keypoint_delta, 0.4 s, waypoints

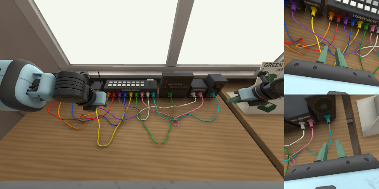R 466 375 318, 0 91 42, 100 0 0, 26. L -196 365 285, 0 91 42, 100 0 0, 26. Base. Head 0 46. Camera 502, 0 72 70, 100 0 0

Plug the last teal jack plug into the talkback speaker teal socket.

done
